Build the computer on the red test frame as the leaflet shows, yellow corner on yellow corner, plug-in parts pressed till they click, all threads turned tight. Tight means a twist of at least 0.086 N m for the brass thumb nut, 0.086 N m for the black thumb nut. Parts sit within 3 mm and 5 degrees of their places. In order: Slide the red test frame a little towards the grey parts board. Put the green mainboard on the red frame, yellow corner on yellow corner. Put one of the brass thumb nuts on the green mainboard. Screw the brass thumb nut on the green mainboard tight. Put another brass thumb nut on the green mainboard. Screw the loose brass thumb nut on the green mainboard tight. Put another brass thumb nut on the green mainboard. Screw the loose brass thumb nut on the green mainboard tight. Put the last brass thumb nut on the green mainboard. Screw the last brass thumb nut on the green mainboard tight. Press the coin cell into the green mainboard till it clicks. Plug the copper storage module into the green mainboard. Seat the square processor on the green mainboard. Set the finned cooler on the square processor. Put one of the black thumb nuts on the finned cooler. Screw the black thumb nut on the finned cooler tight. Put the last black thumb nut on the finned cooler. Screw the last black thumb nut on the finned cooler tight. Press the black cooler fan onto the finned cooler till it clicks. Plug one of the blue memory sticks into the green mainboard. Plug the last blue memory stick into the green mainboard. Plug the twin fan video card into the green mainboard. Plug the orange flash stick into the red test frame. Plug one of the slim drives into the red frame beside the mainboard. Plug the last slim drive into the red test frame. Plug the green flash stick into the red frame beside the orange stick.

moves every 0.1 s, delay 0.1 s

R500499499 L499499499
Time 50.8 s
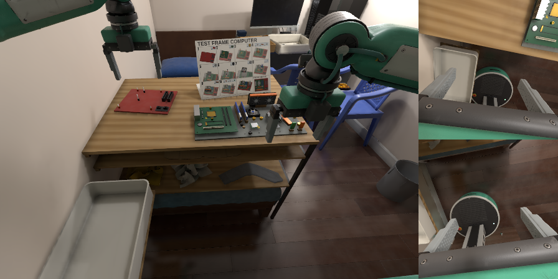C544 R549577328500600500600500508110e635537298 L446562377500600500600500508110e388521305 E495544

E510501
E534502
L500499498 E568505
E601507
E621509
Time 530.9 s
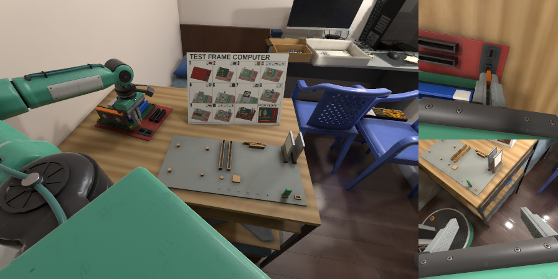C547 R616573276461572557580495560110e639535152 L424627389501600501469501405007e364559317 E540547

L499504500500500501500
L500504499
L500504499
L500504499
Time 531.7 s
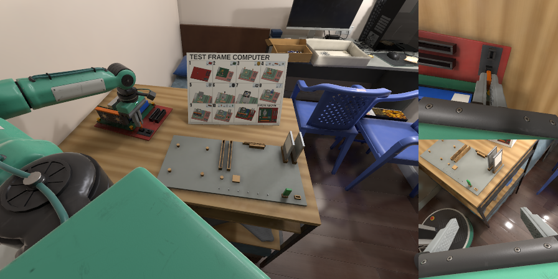C547 R616573276461572557580495560110e638535152 L424630390500600501469501405007e365559319 E540547

hold
L499505499
L499508499
L499509499
L499511499
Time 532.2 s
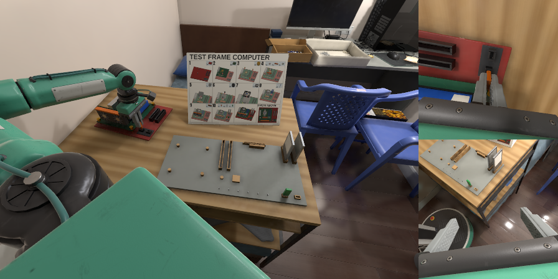C547 R616573276461572557580495560110e638535153 L424631390500600501469501405007e365559319 E540547

L499511499
hold
L499505499
L499502499
L499499499
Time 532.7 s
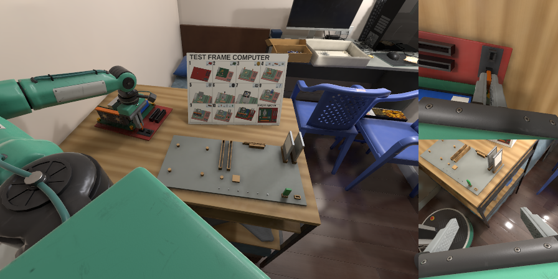C547 R616574276461572557580495560110e638535153 L424632390500600501469501405007e365558320 E540547

L499496499
L499495499
hold
hold
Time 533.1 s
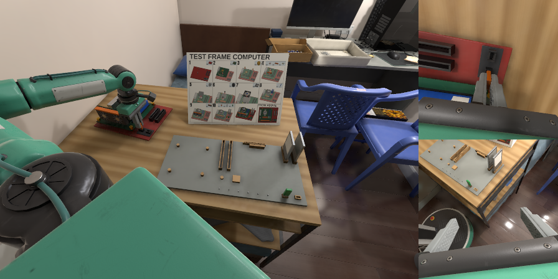C548 R616573276461573557580495560110e639535152 L424632389500600500469500405007e365558319 E540547

L499497499501500501510
L499498499501500501509
hold
L500500499500500500500
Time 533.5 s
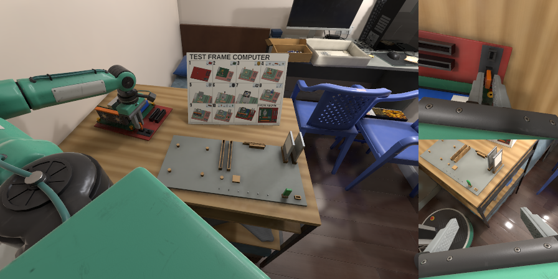C547 R616573276461572557580495560110e638535152 L424632389500600501469501405016e365558319 E540547

hold
hold
hold
hold
L500489499
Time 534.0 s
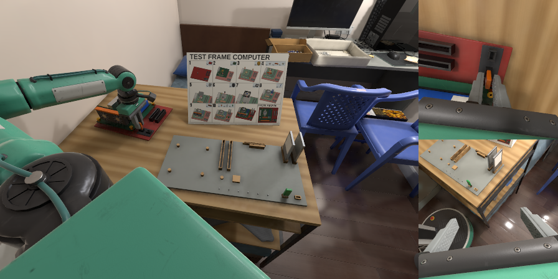C547 R616573276461572557580495560110e638535152 L424632389500600501469501405016e365558319 E540547

L501480499500499500500
L507476498500497500500
L515477495500495500500
L531479493500490500500
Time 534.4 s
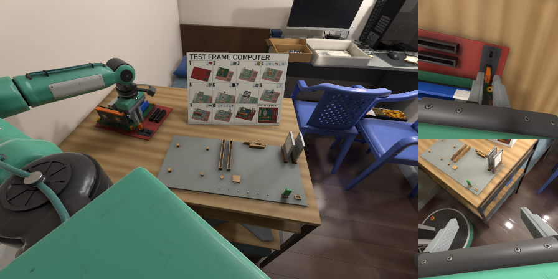C547 R616573276461572557580495560110e639535152 L426625389500600501471501404016e365558318 E540547

L545481490500485500500
L556484488500481500500
L559486487500480500500
L561488486500479500500
